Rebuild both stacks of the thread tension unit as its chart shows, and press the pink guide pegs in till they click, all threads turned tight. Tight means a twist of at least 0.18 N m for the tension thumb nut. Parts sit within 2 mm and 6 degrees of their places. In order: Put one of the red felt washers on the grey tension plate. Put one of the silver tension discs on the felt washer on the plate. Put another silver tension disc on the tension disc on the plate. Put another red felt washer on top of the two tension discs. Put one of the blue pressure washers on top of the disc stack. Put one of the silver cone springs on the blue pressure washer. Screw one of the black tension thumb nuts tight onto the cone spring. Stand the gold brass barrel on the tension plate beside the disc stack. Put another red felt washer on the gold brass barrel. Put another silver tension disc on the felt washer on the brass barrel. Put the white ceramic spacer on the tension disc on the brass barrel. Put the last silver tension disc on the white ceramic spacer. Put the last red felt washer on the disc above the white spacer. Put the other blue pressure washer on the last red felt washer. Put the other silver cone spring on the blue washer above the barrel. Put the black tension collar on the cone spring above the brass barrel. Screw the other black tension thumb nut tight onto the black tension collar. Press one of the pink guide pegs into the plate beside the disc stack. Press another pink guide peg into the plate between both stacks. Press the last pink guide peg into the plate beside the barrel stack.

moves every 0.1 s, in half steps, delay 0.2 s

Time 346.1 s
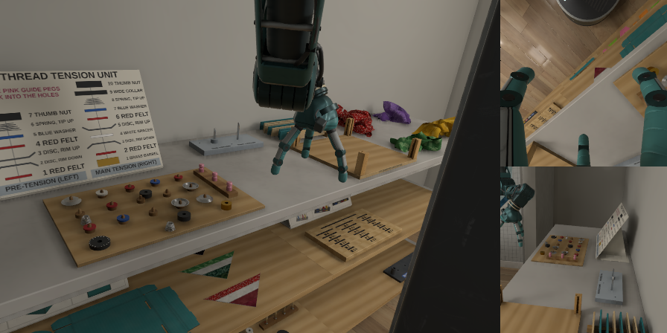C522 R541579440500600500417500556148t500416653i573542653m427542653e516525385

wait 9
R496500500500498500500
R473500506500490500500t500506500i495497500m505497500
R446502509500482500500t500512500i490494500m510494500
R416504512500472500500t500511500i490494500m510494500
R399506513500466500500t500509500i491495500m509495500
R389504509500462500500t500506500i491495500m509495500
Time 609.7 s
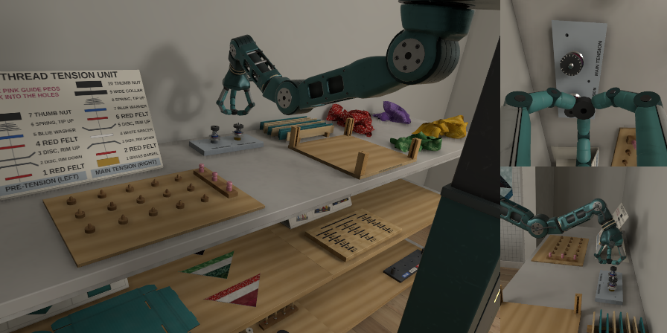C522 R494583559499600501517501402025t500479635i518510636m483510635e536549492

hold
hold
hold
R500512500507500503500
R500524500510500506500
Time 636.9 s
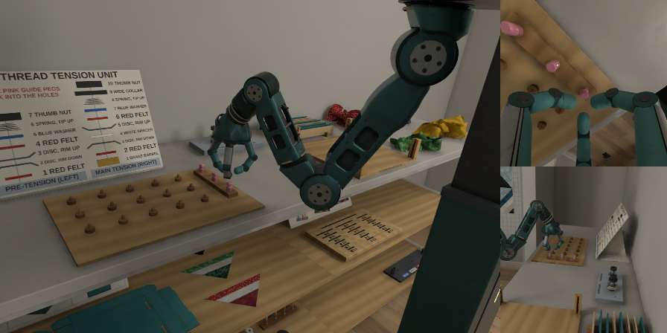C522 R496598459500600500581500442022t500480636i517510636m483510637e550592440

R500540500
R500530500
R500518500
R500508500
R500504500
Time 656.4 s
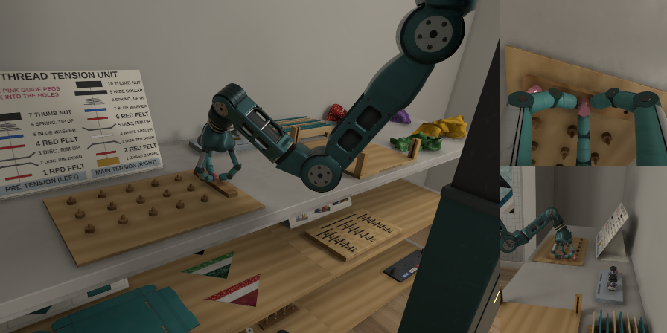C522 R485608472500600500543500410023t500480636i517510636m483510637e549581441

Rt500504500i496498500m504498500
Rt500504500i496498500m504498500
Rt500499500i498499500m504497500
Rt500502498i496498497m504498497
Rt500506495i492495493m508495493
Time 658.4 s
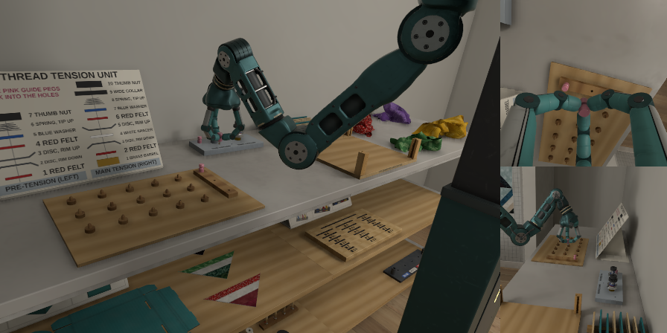C522 R487583486500600500541500409010t500487636i512507635m489506636e537572452

R510500608503504501500
R510500608
R510500608500502500500
R510500608
R510500608
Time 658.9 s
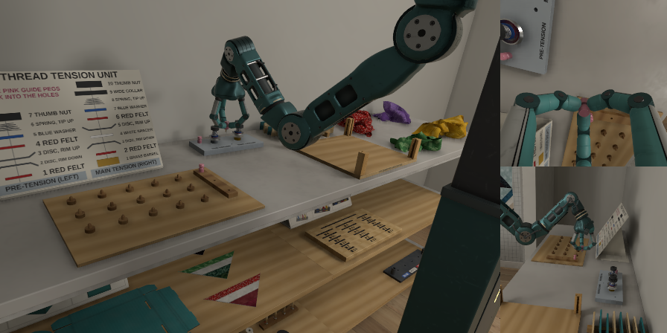C522 R490583515500600500537500407010t500487636i512507635m489506636e538565467

R510500608
R508508604502498503500
R509524597504496502500
R507556566
R502584531
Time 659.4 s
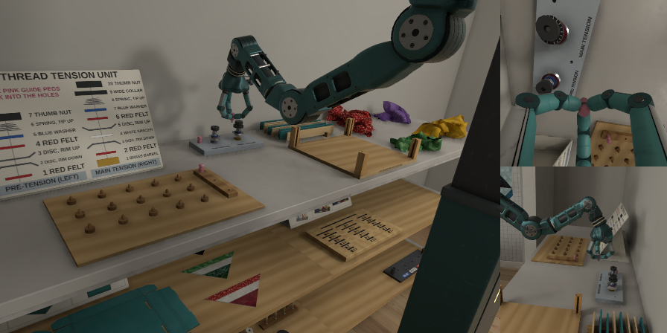C522 R492583541501600499536499407010t500487636i512507635m489506636e539553483

R498584508
R497564499
R498536497
R499514498500500500500
hold
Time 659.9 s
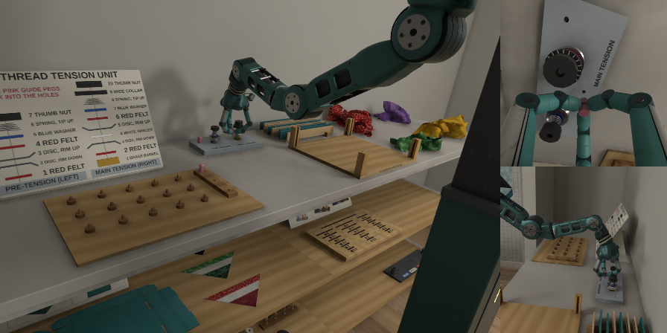C522 R493600553500600500538500407010t500487636i512507635m489506636e541553486

hold
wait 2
R499502498i489492492m511493491
R499506498i489492492
R499510498i489492492
R499510498i489492492
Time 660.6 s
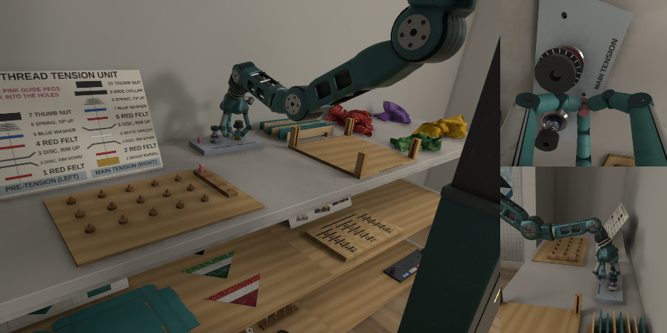C522 R493602553500600500538500407010t500487636i512507635m489506636e541553486

R499510498i489492492
R499510498i489492492
R500512500i489492492
R500512500i489492492
R500510500i489492492
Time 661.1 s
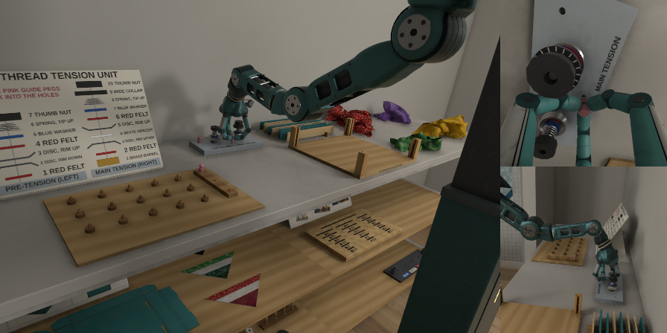C522 R493605552500600500538500407010t500487636i512507636m489506636e541554485

R500510500i489492492m511493491
R500512500i489492492m511493491
R500514500i489492492m511493491
R500516500i489492492m511493491
R500520500i489492492m511493491
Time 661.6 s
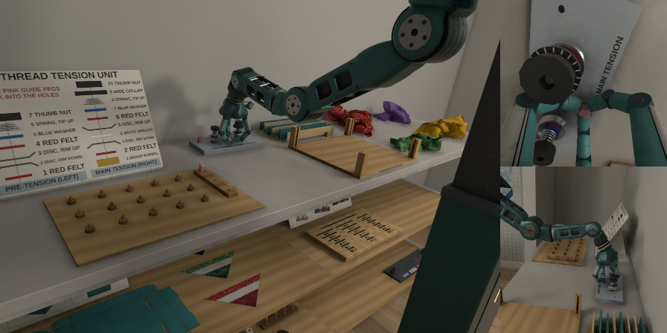C522 R493607552500600500538500407010t500487636i512507635m489506636e541554485

R500524500i489492492m511493491
R500526500i489492492m511493491
R500526500i490492492m511493491
Ri490492492
Ri490492493m511493492
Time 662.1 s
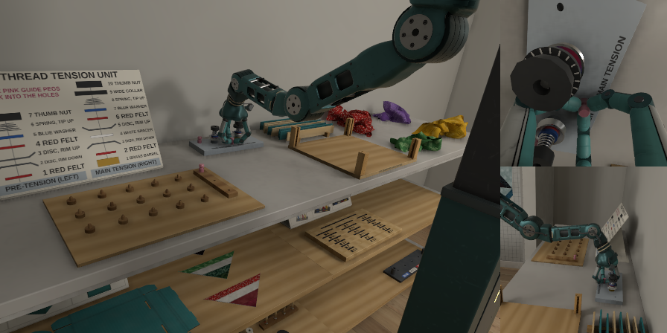C522 R493608552500600501538501407010t500487635i513507635m489506635e541554485

Ri490492493m511493492
Ri490492493m511493492
R500512500i490492493m511493492
R500500500i490492493m511493492
R500492500i490492493m511493492
Ri490492493m511493492
Ri490492492m511493491
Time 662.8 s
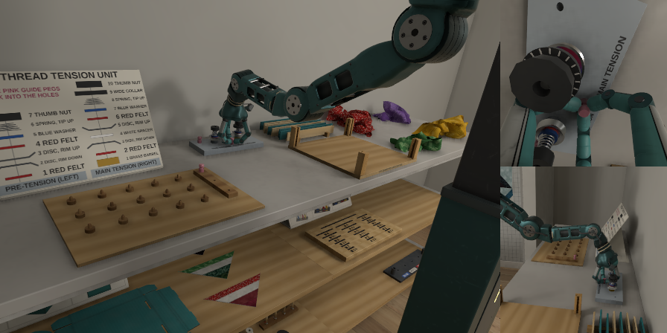C522 R493608552500600500538500407010t500487635i513507635m489506635e541554485

Ri490492492m511493491
R500494500t500508494i490492492m511493491
Ri490492492m511493491
Ri490492491
R502498499i490492491
Ri490492491m511493490
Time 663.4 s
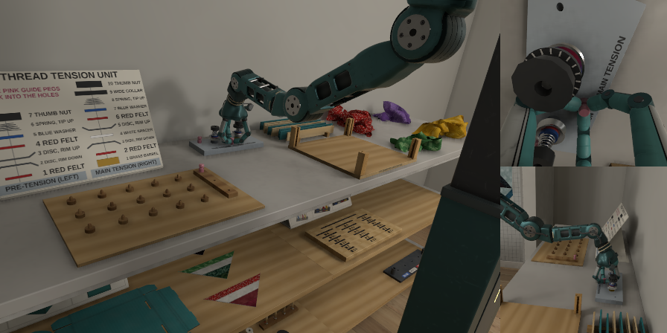C522 R493608552500600500538499407010t500487636i512507636m489506636e541554485

Ri490492491
Ri490492491
Ri490491492m511493491
Ri490491492m511493491
Ri490491491
Ri490491491m511493490
Rt500506496i493494495m508495494
Rt500502499i498498499m502498499
Rt500499500i501500500m499500500
R500500500t500498500i501501500m499501500
Rt500498500i502501500m498501500
Rt500498500i502501500m498501500
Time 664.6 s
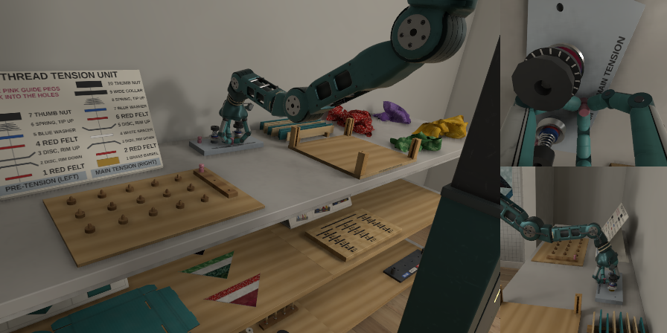C522 R493608552500600500538500407012t500486637i513508636m488507637e541554485

Rt500496500i504502500m495503500
Rt500496500i503502500
Ri502501500
hold
R502494499
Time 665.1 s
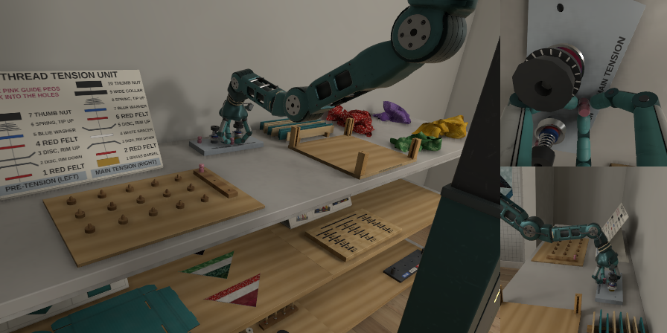C522 R493608552500600500538500407022t500481636i517510636m484509636e541554485

R500468500
R498438501
R498410501
R500400500
R500414500
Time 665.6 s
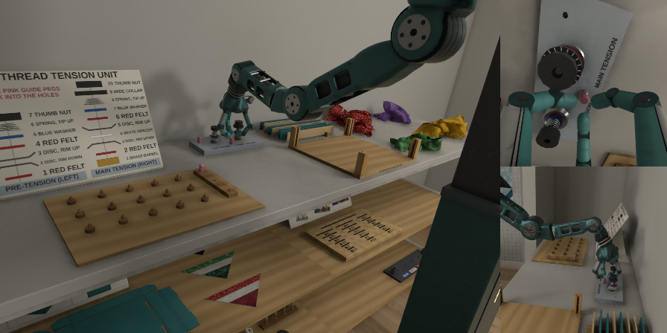C522 R493599552500600500538500407023t500481636i517510636m483510637e541553486

R499440494
R493470472500496500500
R484490446500492500500
R478500420499490498500
R475500403499488498500
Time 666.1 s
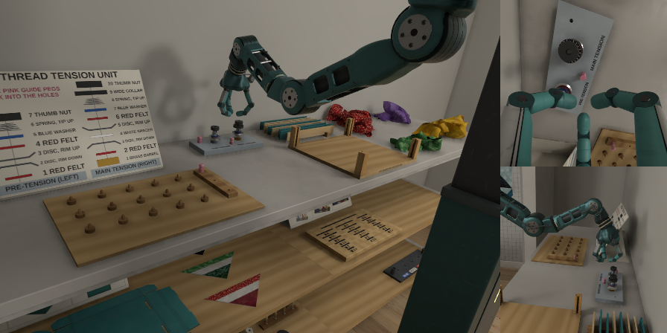C522 R492583550500600501539501408023t500481636i517510636m483510637e539550487

R473502395500486500500
R471502396498486501500
R471500396497484499500
R471500396499484498500
R471500396499484498500
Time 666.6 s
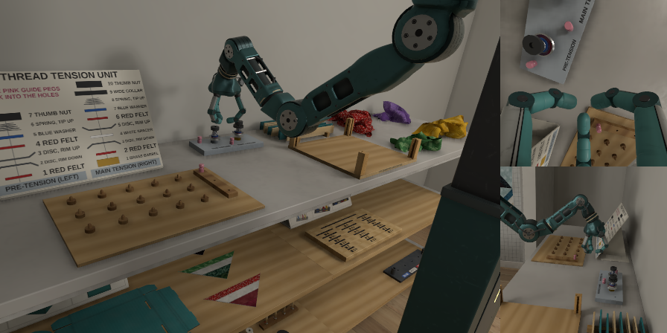C522 R485583523499600501550501413023t500481636i517510636m483510637e537561473

R473502395497482499500
R473502395497480499500
R472510402500482500500
R478540424500486500500
R487568450497492499500
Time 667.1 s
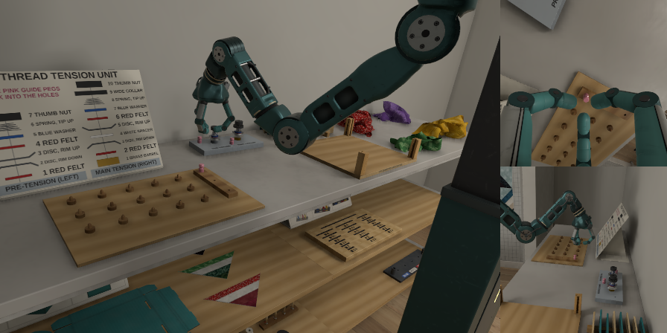C522 R477583495500600501564500423023t500481636i517510636m483510637e534567459

R495572475497496499500
R498556492
R500530500
hold
hold
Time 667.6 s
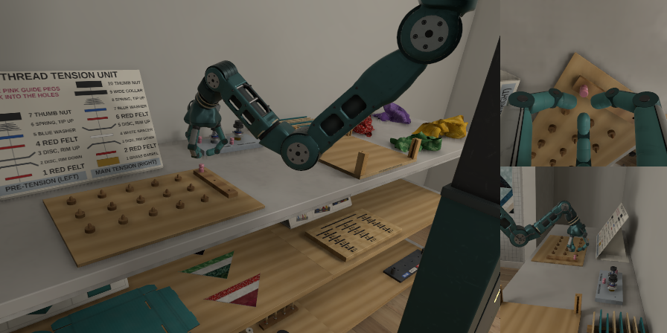C522 R475598486500600500568500427023t500481636i517510636m483510637e539573451

R501502502
R501516502
R501530502
R500538500
R500538500
R502530499
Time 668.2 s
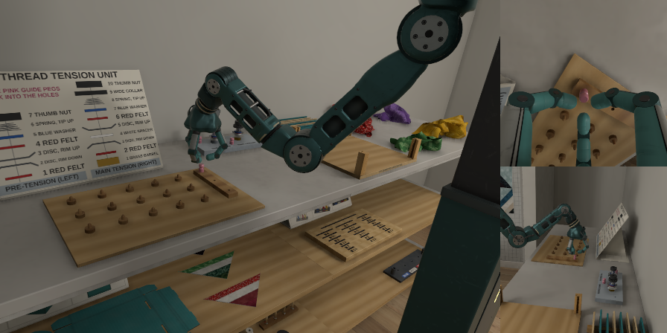C522 R475600486500600500568500427023t500481636i517510636m483510637e540575450

R500518500
R500508500
hold
hold
Rt500503500i498499500m502499500
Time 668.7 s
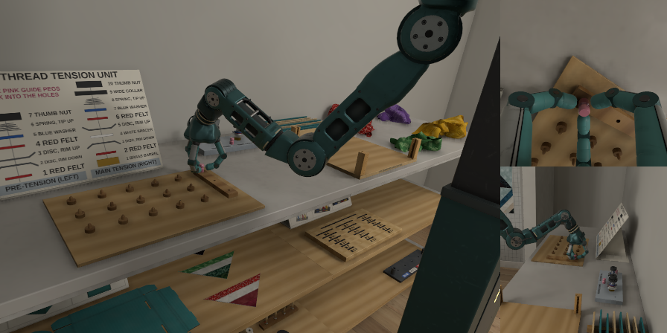C522 R475608486500600500568500427023t500481636i517510636m483510637e543576449

Rt500506500i496498500m504497500
hold
Rt500504500i496498500m504497500
Rt500504500i496498500m505497500
Rt500499500i496498500
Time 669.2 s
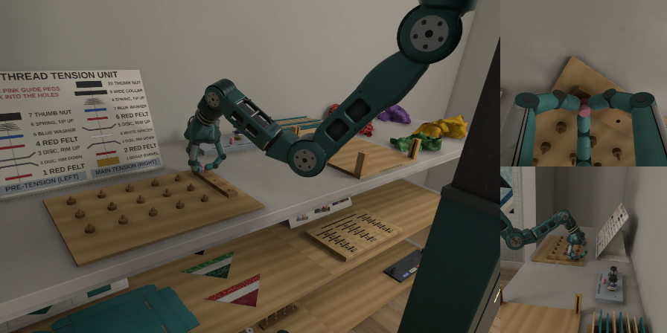C522 R475608486500600500568500427014t500486636i514508636m486508637e543576449

Rt500501498i497498498m503498497
Rt500505495i493496494m507496493
Rt500509493i489493490m511493490
hold
Rt500508495
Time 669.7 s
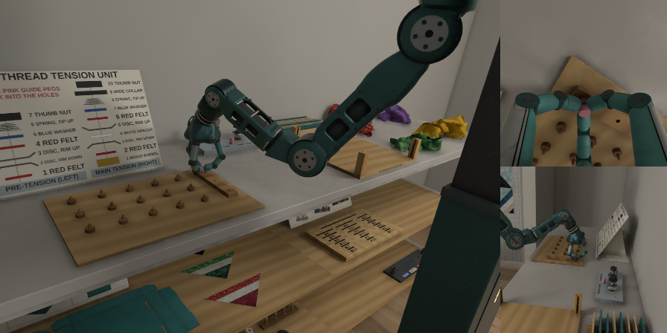C522 R475608486500600500568500427010t500487635i512507636m488507636e543576449

R500500500
Ri489493491
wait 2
R500488500
R500474500
R500456500
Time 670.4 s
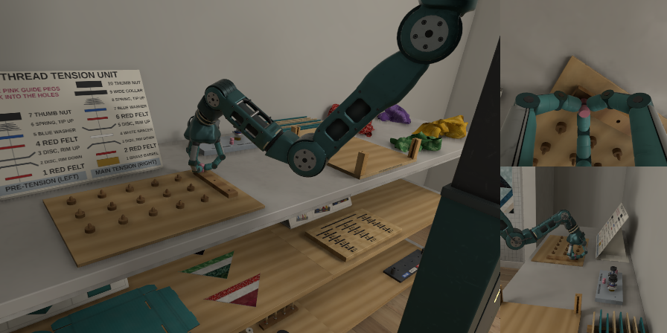C522 R475608486500600500568500427010t500487635i512507636m489507636e543576449

R500440500
R499418503
R503406510500502500500
R513422537500512500500
R522450564501526502500
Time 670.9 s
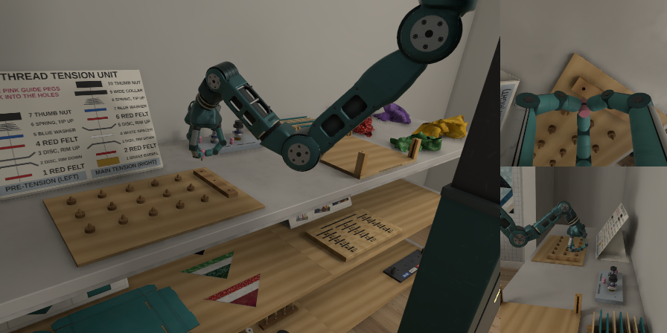C522 R475595486500600500568500427010t500487635i512507636m489507636e538573451

R529478585501534502500
R532492597501536502500
R532498602502538503500
R534500601502538503500
R535500602504538502500
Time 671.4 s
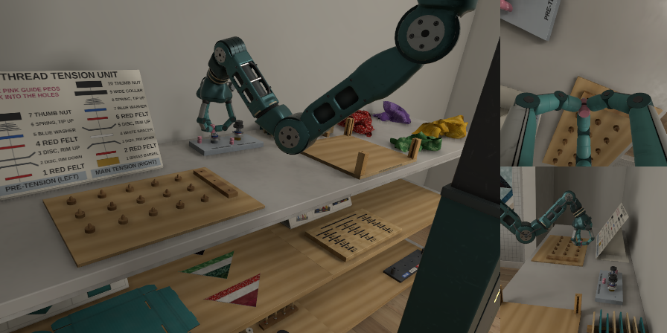C522 R480583500499600501553501415010t500487635i512507636m489507636e535566461

R536500604504536502500
R534500605505536504500
R534500605505536504500
R533500603504534502500
R535498602504534502500i489492491m511493491
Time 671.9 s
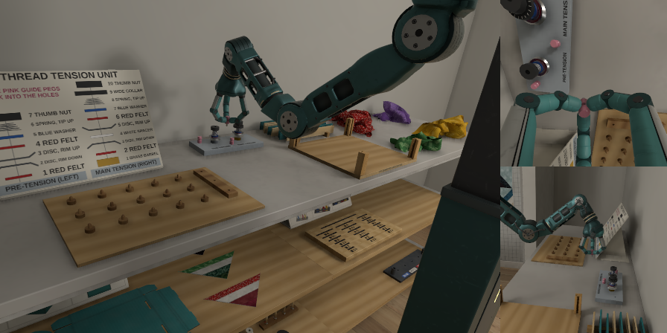C522 R489583528496600503520504402010t500487635i512507636m489507636e537560474

R535498602505534504500
R533500603505532504500
R533500603505530504500
R530498598503528505500
R526498582504524502500
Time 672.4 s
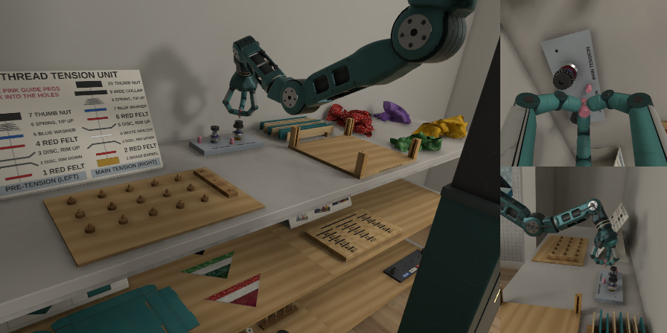C522 R499583559495600507486507401010t500487635i512507636m489507636e539548489

R520498560504518502500
R510498533503510501500t500507496i489492491m511492491
Ri489492491m511492491
Ri489492491m511492491
Ri489492491m511492491
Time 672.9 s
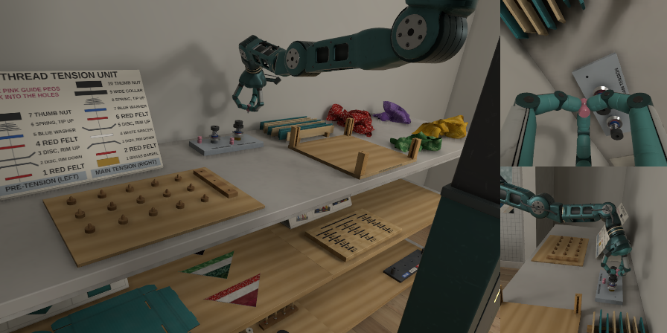C522 R506583578495599510467507406010t500487635i512507636m489507636e540525500

R498500501501500502500i489492491m511492491
Ri489492491m511492491
Ri489492491m511492491
Ri489492491m511492491
Ri489492491m511492491e498508501
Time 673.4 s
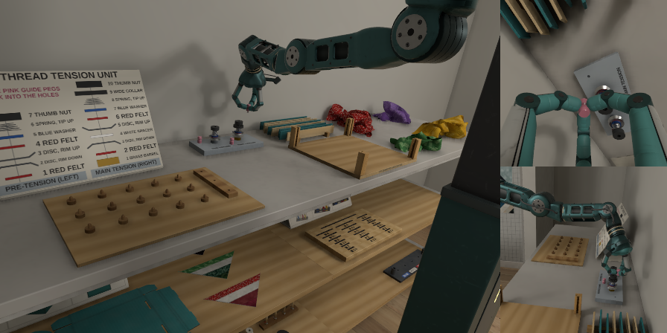C522 R505582578494599511467508406010t500487635i512507636m489507636e540525500

Ri489492491m511492491e498518501
R500498500i489492491m511492491e498524501
Ri489492491m511492491e498524501
Ri489492491m511492491e498524501
Ri489492491m511492491e498524501
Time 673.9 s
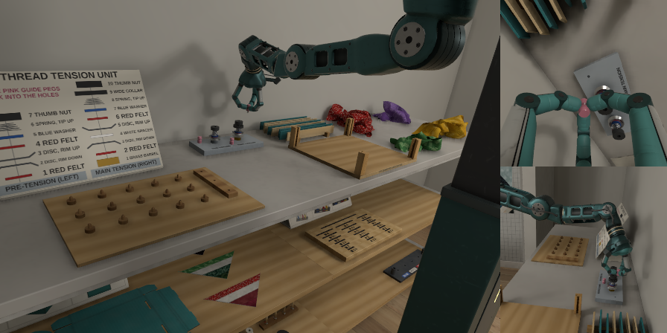C522 R505583578494599511467508406010t500487635i512507636m489507636e540529500

Ri489492490m511492491e497522502
Ri489492490m511492491e498520504
Ri489492490m511492491e498518504
Ri489492491m511492491e498518504
Ri489492491m511492491e498518504
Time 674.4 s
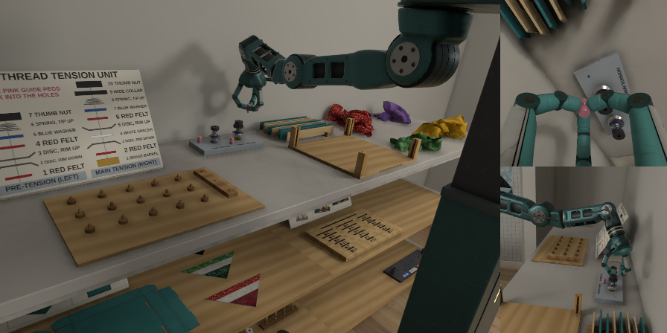C522 R505582578494599511467508406010t500487635i512507636m489507636e539535501

Ri489492490m511492491e498516504
Ri489491490m511492491e498514504
Ri489491490m511492491e497514502
Ri489491490m511492491e497514502
R500500500i489491490m511492491e497512502
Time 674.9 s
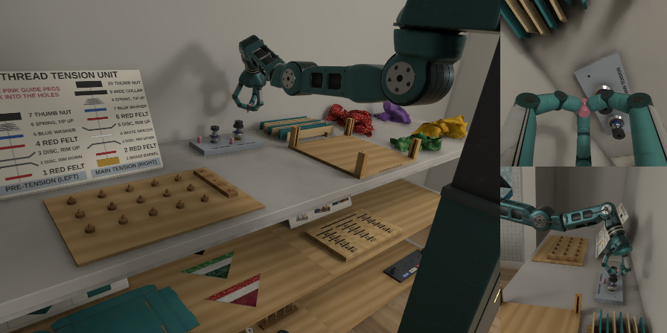C522 R505582578494599511467508406010t500487635i512507636m489507636e539540501

Ri489491490m511492491e497510502
Ri489491490m511492491e498506501
R500500500i489491490m511492491e498502501
Ri489491490m511492491
Ri489491490m511492491
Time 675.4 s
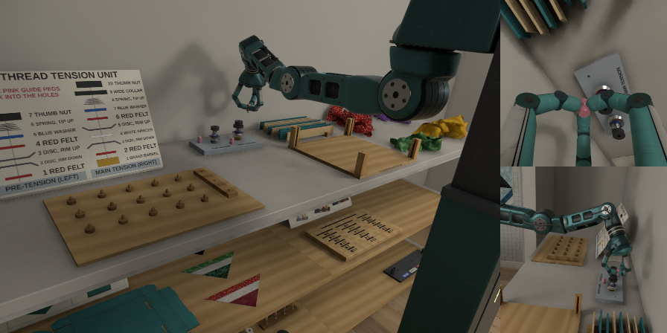C522 R505582578494599511467508406010t500487635i512507636m489507636e538543502

Ri489491490m511491491
Ri489491490m511491491
Ri489491490m511491491
R500514500i489491490m510491491
R500534500i489491490m510491491
R500558500i489491490m510491491
R500574500i489491490m510491491
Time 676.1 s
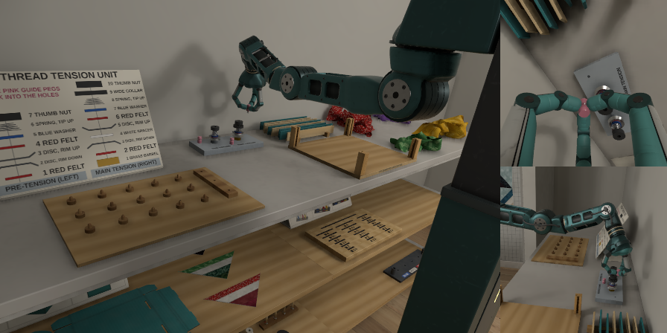C522 R505583578494599511467508406010t500487636i512507636m489507636e539543502

R500574500i489491490m510491491
R500558500i489491490m510491491
R500536500i489491490m510491491
Ri489491490m510491491
Ri489491490m510491491
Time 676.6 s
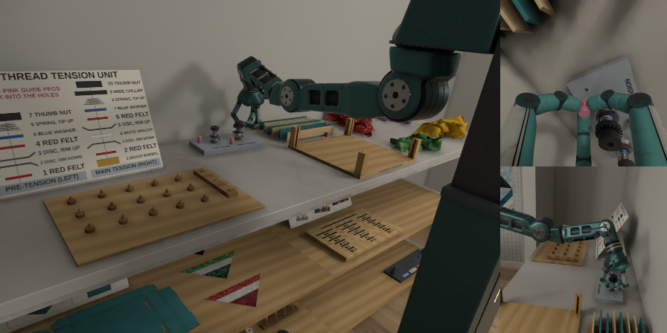C522 R505600578494599510467508406010t500487636i512507636m489507636e539552501

Ri489491490m510491491
Ri489491490m510491491
R502502499i489491490m510491491
R501508497i489491490m510491491
R501510497i489491490m510491490
R501512497i489491490m510491490
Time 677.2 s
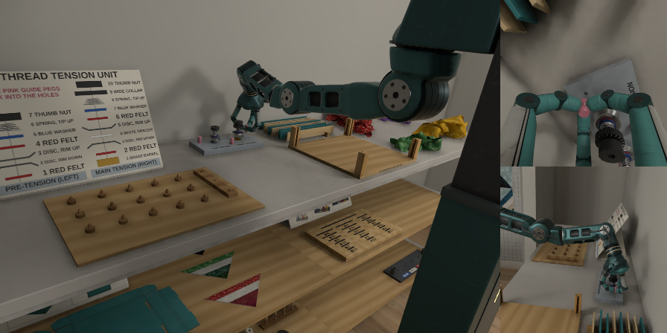C522 R505602578494599511467508406010t500487636i512507636m489507636e540553501

R500512500i489491490m510491491
R500512500i489491490m510491491
R500510500i490491490m510491491
R500510500i490490490m510491491
R500510500i490490490m510491491
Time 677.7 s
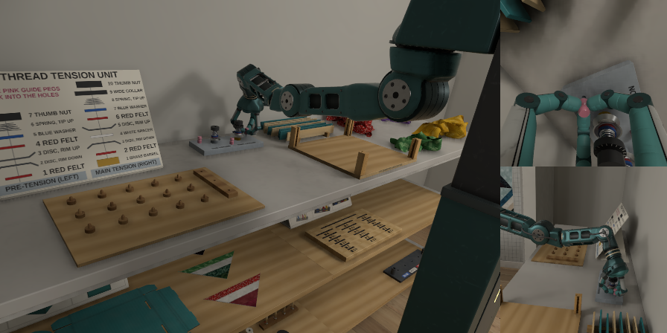C522 R506605578494599511467508406010t500487636i512507636m489507636e540555500

R499512503i490490490m510491491
R498514504i490490490m510491491
R499514505i490490490m510491490
R499518505i490490491m510491491
R498520504i490490491m510491491
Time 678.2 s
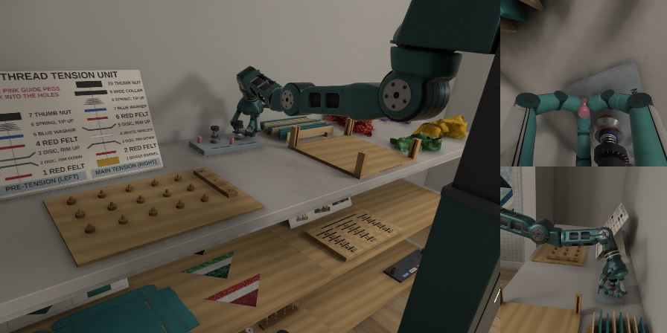C522 R506607578494599511467508406010t500487635i512507635m489507636e540553500

R498524504i489490492m510491492
R498528504i490490492m510491491
R499528503i489490492m510491491
Ri490490492m510491491
Ri490490493m510491492
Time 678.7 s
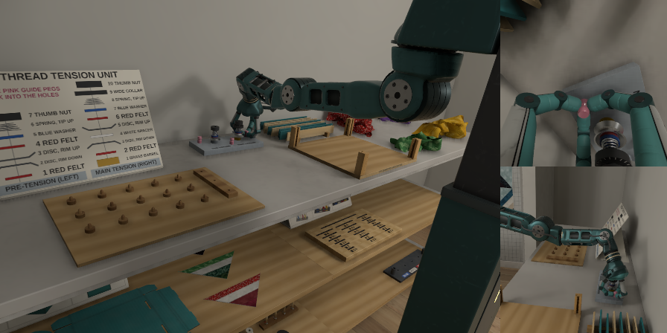C522 R505608578494599511467508406010t500488635i513507634m489507635e539551501

Ri490490493m510491492
Ri490490493m510491492
R499516503i490490493m510491492
R499502503i490490493m510491492
R499494503i490490493m510491492
R499492503i490490492m510491491
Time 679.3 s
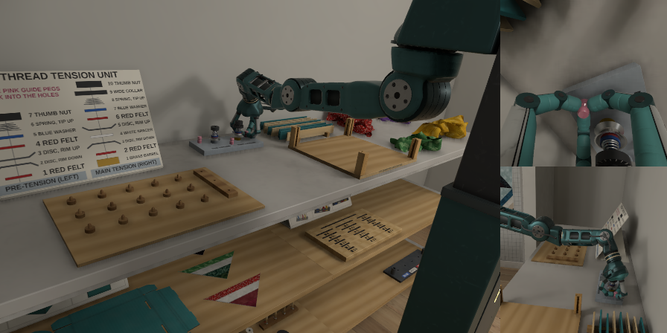C522 R505608578494599511467508406010t500487635i512507634m489507635e539551501

Ri490490492m510491491
Ri490490492m510491491
Rt500508495i490490492m510491491
Ri490490492m510491491
Ri490490491m510491490
R500500500500500500500i490490491m510491490
Ri490490491m510491490
Ri490490491m510491490
